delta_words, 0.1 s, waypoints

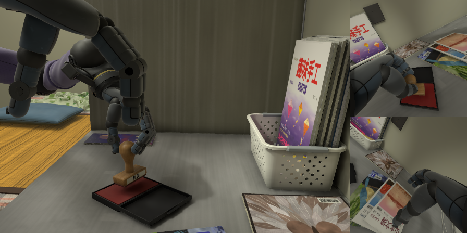R -86 62 270, 0 100 0, 100 0 -8, 83, tips 17 -11 104, 26 92 107, 7 92 107. L -84 202 550, -2 93 -37, -98 5 19, 23, tips 17 -19 106, 26 -58 106, 7 -58 106. Camera 295, 0 26 97, 100 -1 0

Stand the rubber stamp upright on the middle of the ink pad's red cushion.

R right 0 tipaway 0 L left 3 down 17 near 3 cw 3 close 15t498484496i500510497m500505499
